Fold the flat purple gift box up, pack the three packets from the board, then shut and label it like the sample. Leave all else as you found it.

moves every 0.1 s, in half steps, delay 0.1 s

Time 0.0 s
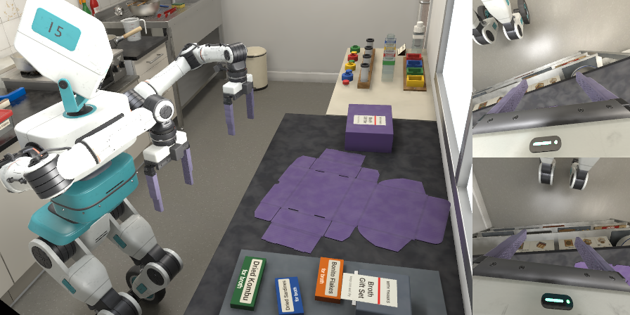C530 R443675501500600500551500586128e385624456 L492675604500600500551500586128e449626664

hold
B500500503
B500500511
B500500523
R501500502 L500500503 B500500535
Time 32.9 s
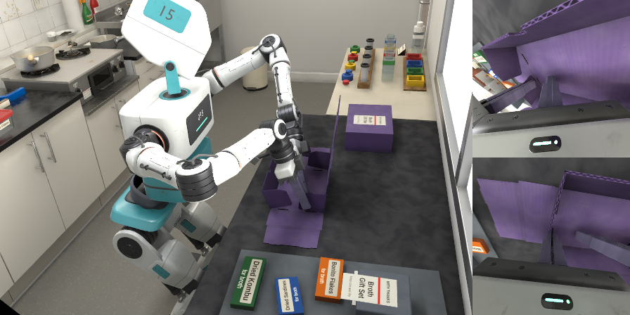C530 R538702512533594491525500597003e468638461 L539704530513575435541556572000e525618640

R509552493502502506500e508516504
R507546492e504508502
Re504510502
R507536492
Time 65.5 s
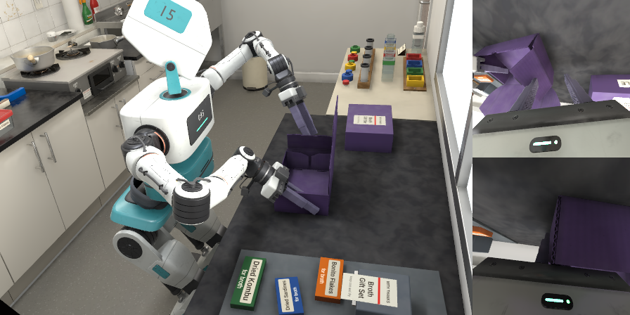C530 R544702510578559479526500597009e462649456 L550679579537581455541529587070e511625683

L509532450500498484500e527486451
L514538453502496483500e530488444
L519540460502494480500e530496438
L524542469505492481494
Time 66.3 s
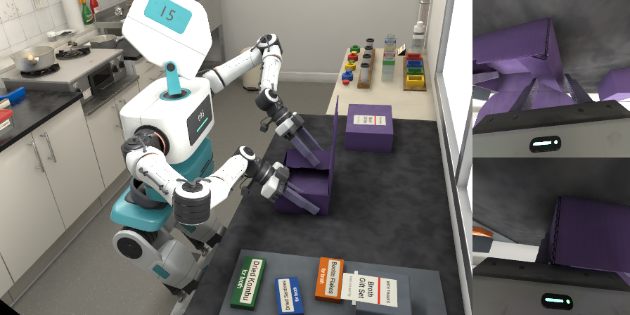C530 R545702510578559479526500597009e463649456 L557694563565568466537512592054e525624654

L522528508511482481500
L513522507509486483483
L513512513505490486500e505502471
L507508512499496493490
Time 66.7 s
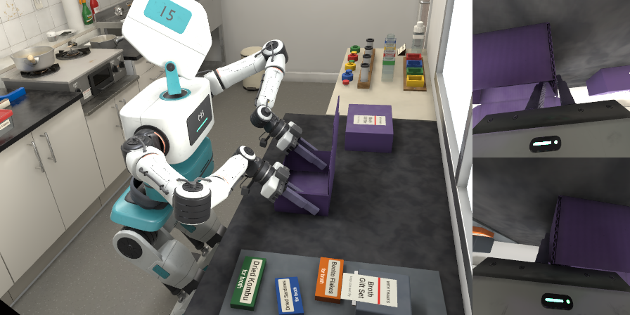C530 R544702509578559478527500596009e463649456 L560698565578559478527500596024e528625644

L507508512500498497490
L506508508502498499491
L507506505
hold
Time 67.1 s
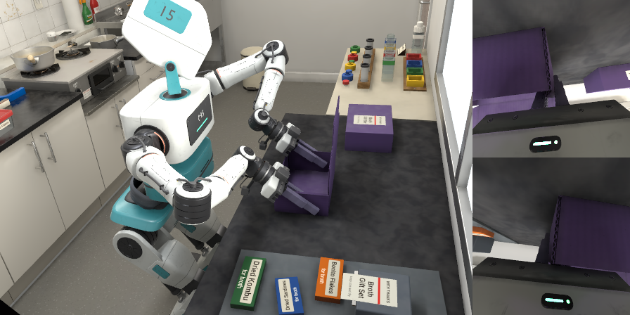C530 R544702509578559478527500596009e463649456 L561698566579557478527500596012e528626645

hold
L504500499501496502496
L503498498501496502510
L503496498500498500505
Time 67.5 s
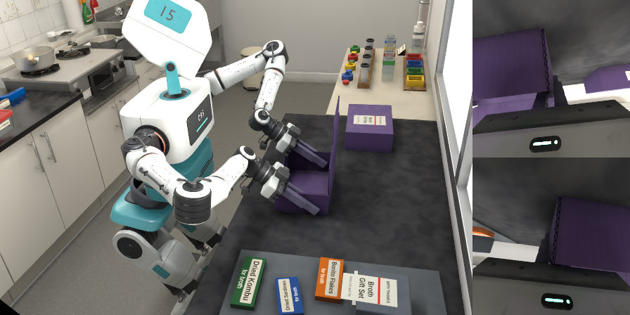C530 R544702509578559478527500596009e463649456 L561698567579557478526501596010e528625645

L503498498
hold
L504502502503498500500
hold
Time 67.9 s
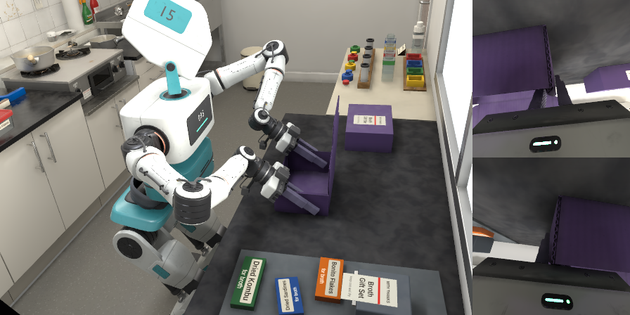C530 R544702509578559478527500596009e463649456 L560697566579557478526501596017e528625645

hold
L505502503
L505504503500498500492
hold
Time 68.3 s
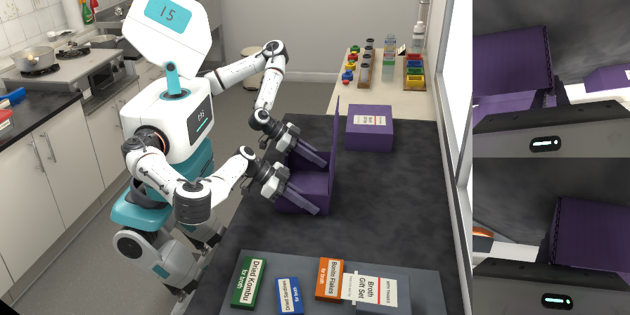C530 R545702509578559478527500596009e463649456 L561697566579557478526501596012e527625645

hold
L506502501502498499496
L506502501502498499496
L504502499
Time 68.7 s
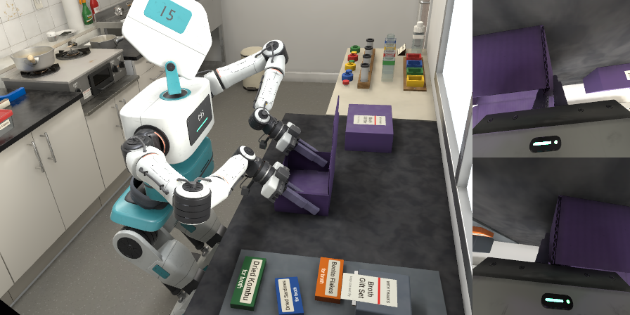C530 R545702509578559478527500596009e463649456 L561697567579557478526501596010e527625646

hold
hold
L504516499
L504528499
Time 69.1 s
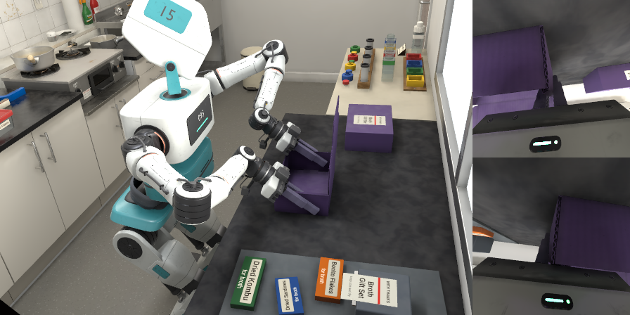C530 R545702509578559478527500596009e463649456 L561697567579557478527501596009e528626646

L504540499
L504552499
L503562498e510526477
L502564499e508522481
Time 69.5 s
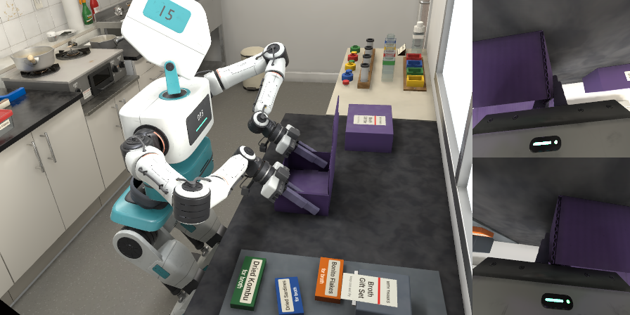C530 R545702509578559478527500596009e463649456 L561699567581554478526500596009e529628644

L502560499
hold
hold
L503544498500498500500
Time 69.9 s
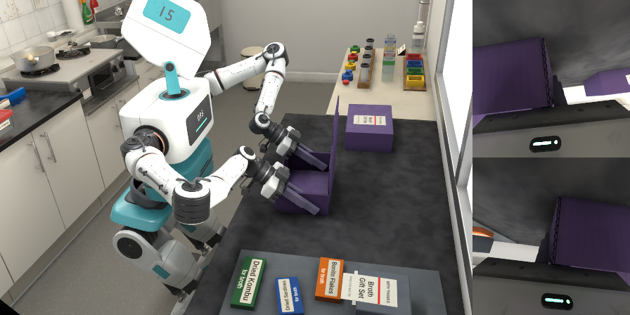C530 R545702509578559478527500596009e463649456 L561701567579557479526500596010e528628644

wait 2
R508514497499498496500 L503522498
R515504493 L510506497
R538502493 L538500496499500498500
R559502494498504494500 L565500495499504498500e499502518
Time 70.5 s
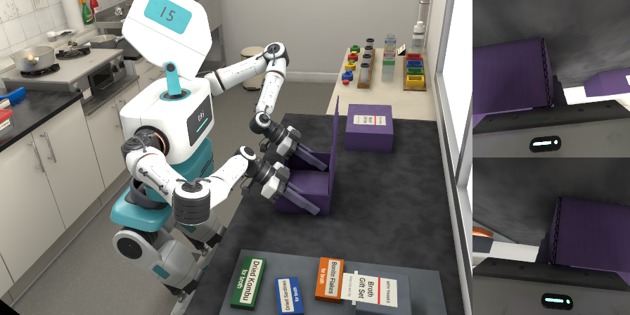C530 R546702509578559479526500596009e463649456 L562702566578558479526500597009e528628646

R567502498 L577500498500506497500e499500521
R564502498498504497521 L573500496500506497521e500504516
R540504499 L546502497e500504510
R514504499 L516502500
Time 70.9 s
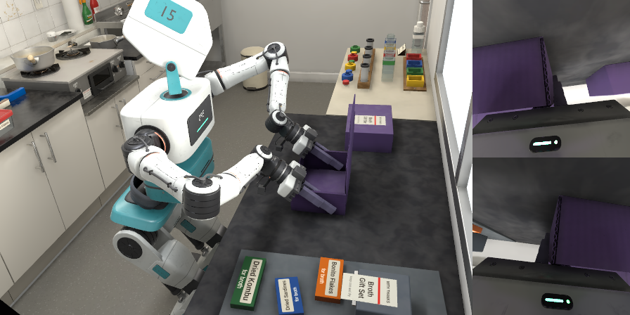C530 R559702508577558476530500596009e470649461 L577701566578558476530500595011e528628649

R503502498499500496500
R502504499
hold
hold
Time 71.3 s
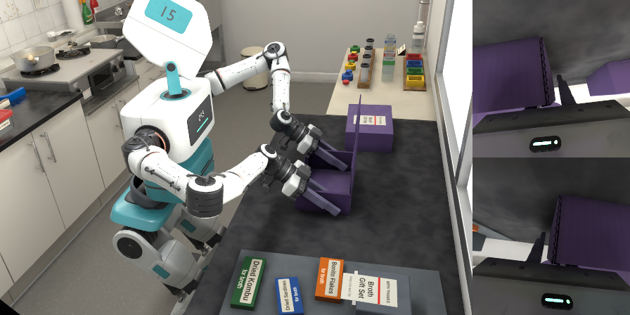C530 R560701508578558476530500595030e470649461 L578701566578558476530500596030e528628649

hold
R501502502 L500498500
R501490502e500484500 L500486500e501486502
R501472502e500466500 L502470499e500468500
R501454502e500458500 L499454498e498458501
R500452500e499458498 L499452498e498458504
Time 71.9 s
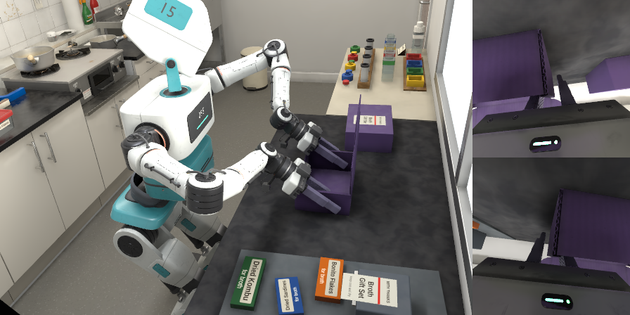C530 R560697508578557476530500595030e470643461 L578697566578557476530500595030e528622649

R500456500e499460498 L500458500e500460503
R500460500e500462500 L500462500e500462500
R500464500e500464500 L500466500e500464500
R500468500e500466500 L500468500e502466499
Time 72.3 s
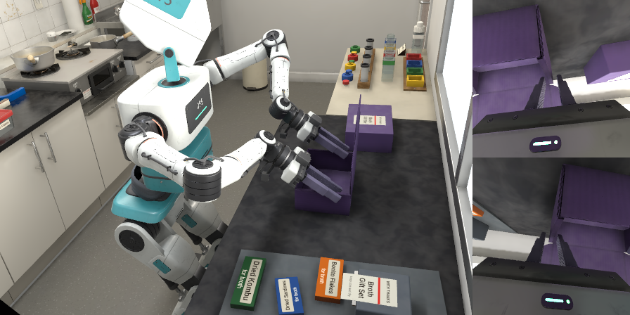C530 R560689508578557476530500595030e469636461 L578688566578557476530500595030e527616650

R500466500e500464500 L500466500e502464499
R500468500e501464502 L500468500e502464499
R500480500e501474502 L500480500e503474498
hold
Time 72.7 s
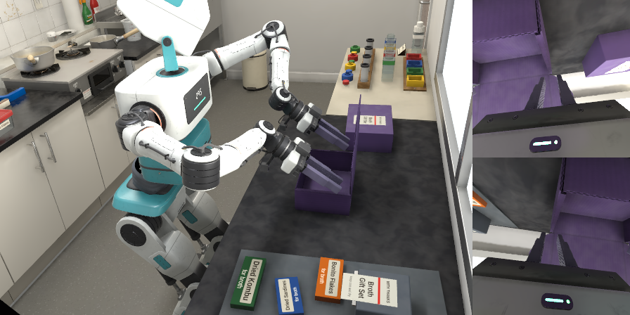C530 R560680508578557476530500595030e470627461 L578680566578557476530500595030e528606649

hold
hold
hold
hold
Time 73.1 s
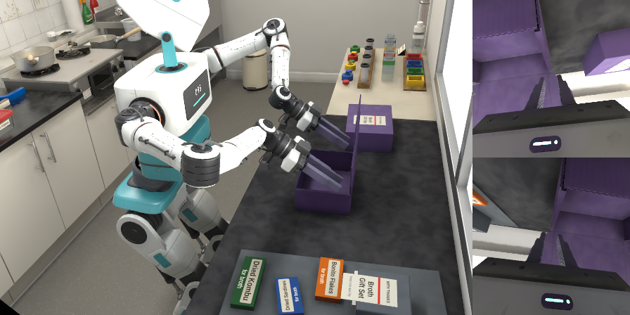C530 R560680508578557476530500595030e470627461 L578680566578557476530500595030e528606649

R447500471519528511540
R394502443537556522540
R373502432544568524540
R372504430545568525540
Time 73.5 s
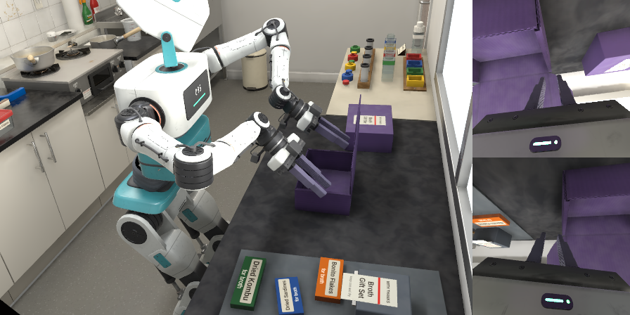C530 R542680499561572467559486579052e463627456 L578679566578557475530500595030e528606649

R378510425544566527525
R386514419541564524500
R401520412537558522500
R416524409533550520500
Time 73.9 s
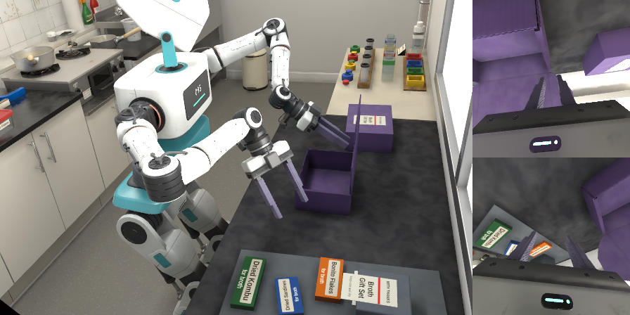C530 R519683481532590471590480538077e445627447 L578680566578557475530500595030e528606649

R426528406529546518500
R430528405526544517500
R433528405528542516500
R436526405528542516500
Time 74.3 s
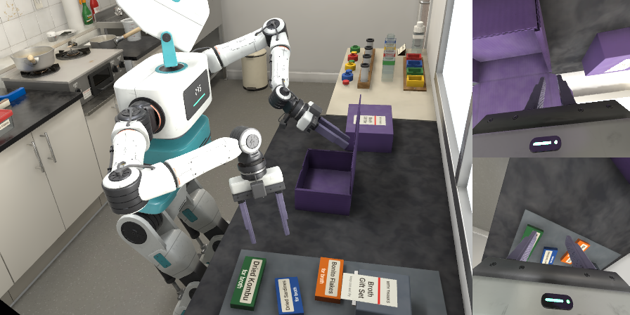C530 R503689461512598484599488503077e426629443 L578680566578557475530500595030e528606649

R434526407528542516500
R441524414524538514500
R464516447515524509500
R488504481
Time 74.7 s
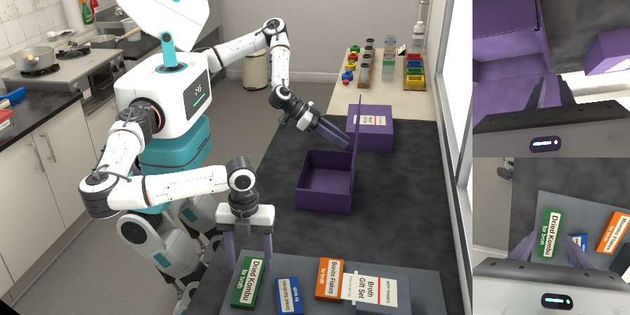C530 R492694444500600501597500476077e417630443 L578679566578557476530500595030e528606649

hold
hold
hold
hold
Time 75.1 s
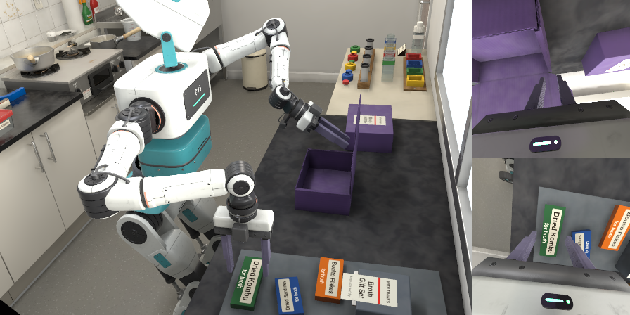C530 R492694443500600500597500475077e417630443 L578680566578557476530500595030e528606649

R498500501
R497498502
hold
hold
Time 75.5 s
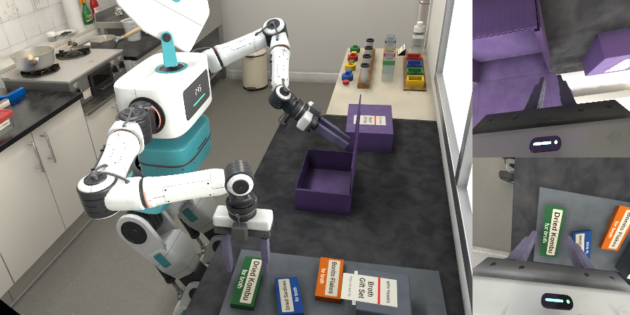C530 R491693444500600500597500476077e416630443 L578680566578557476530500595030e528606649

hold
R499516498500502500500
R495532497500502500497
R495542497
R499540498
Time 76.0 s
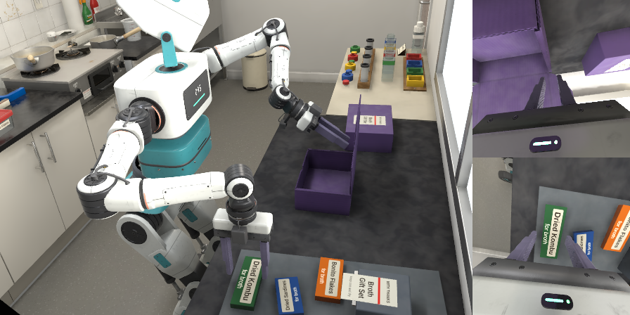C530 R491697443500600500597500475077e416630443 L578680566578557476530500595030e528606649

R500528500500500500497
R500512500
R500504500500500500497
hold
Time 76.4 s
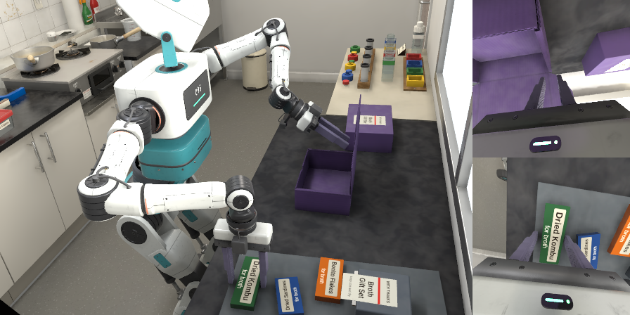C530 R491703443500600500597500475068e416631443 L578680566578557476530500595030e528606649

R501500502500500500497
hold
R500500500500500500497
hold
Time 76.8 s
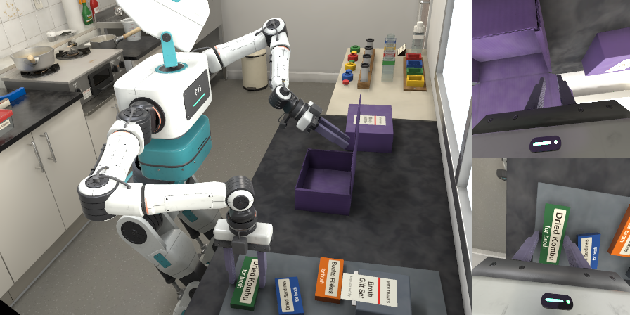C530 R491703443500600500597500475062e416631443 L578680566578557476530500595030e528606649

R500500500500500500497
hold
R500500500500500500497
hold
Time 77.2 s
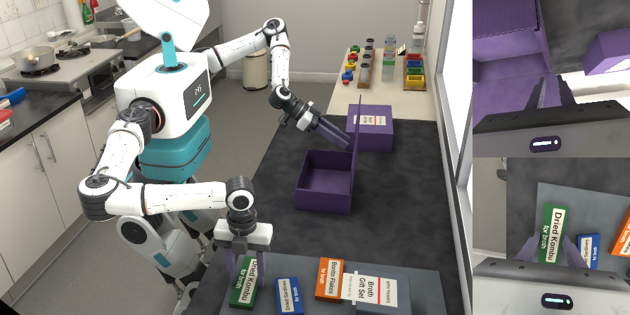C530 R491703443499600500597501475056e416631443 L578680566578557476530500595030e528606649

R500500500500500500497
hold
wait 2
R502466503
R513436513e510484497
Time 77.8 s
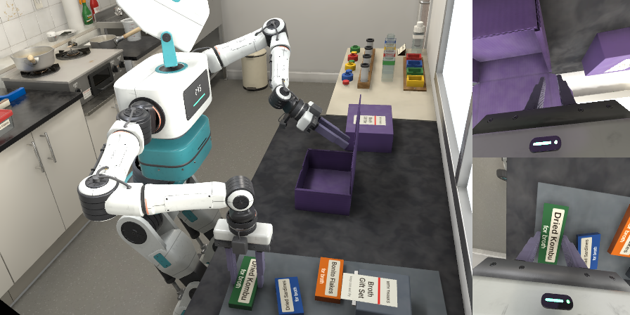C530 R491701443500600500597500475055e416631443 L578680566578557476530500595030e528606649

R543438542e543484497
R573456570e581492500
R588468586500502500500e599496509
R592472591e608490517
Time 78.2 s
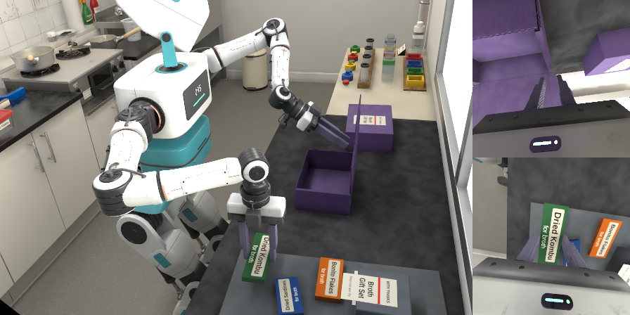C530 R504690457500600500597500474055e431629444 L578680566578557476530500595030e528606649

R593474592500502500500
R594476591500502500500
R594476591
R590474592500502497500
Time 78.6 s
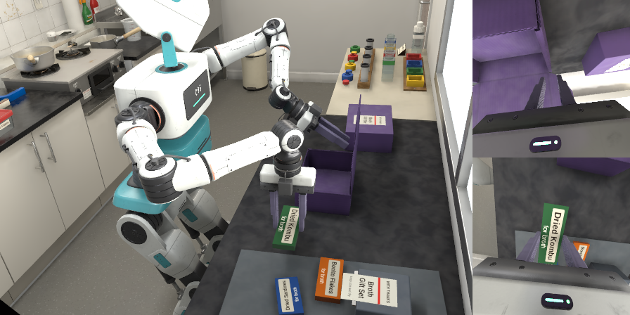C530 R524684477499600500596501473055e455626451 L578680566578557476530500595030e528606649

R583478600500504497500
R572484609
R558492617
R548496623
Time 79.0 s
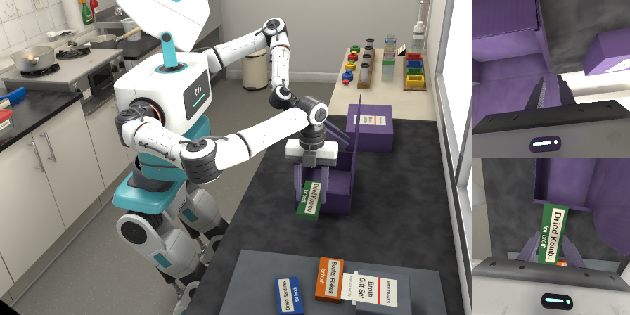C530 R540681500499600500596501471055e475624466 L578680566578557476530500595030e528606649

R542498625
R540500626
R540502626
R538506620
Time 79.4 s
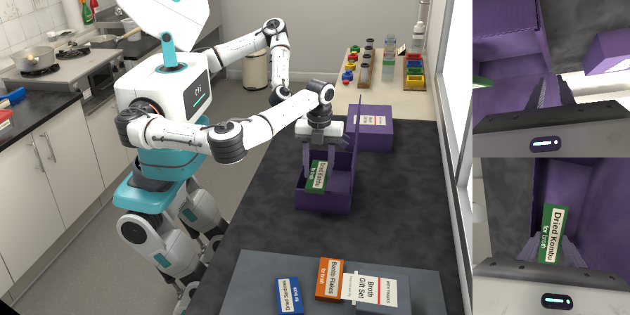C530 R549681528499600500596500471055e488623485 L578680566578557476530500595030e528606649

R529534592
R517568558
R509590524
R502592506
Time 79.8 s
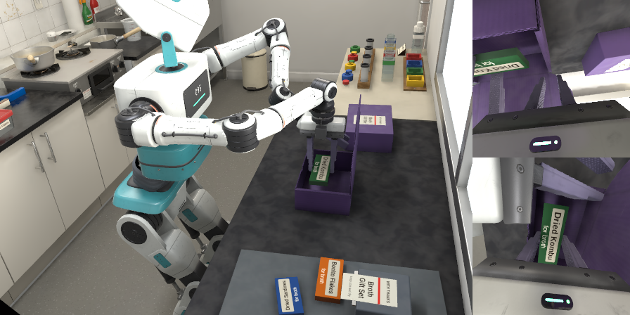C530 R553693542500600500596500471055e493629497 L578680566578557476530500595030e528606649

R499572498
R499546498
R499522498
hold
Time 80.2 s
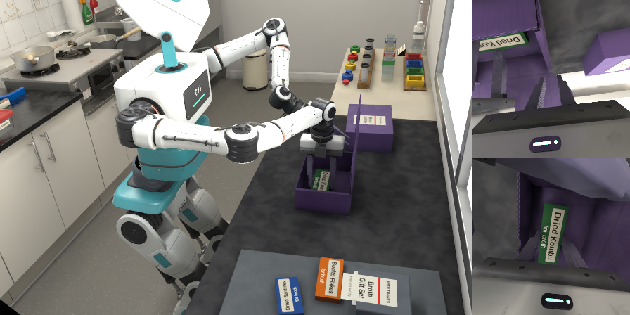C530 R553704543500600500596500471055e493635497 L578680566578557476530499595030e528607649

hold
hold
R500500500500500500500
hold
hold
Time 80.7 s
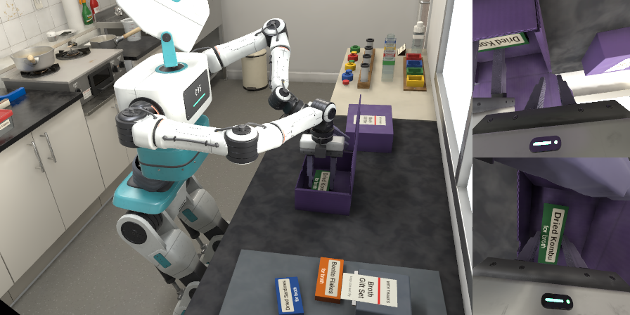C530 R553704543500600501596500471055e493635496 L578680566579556476530499595030e528607649

hold
R500500500500500500500
hold
hold
hold
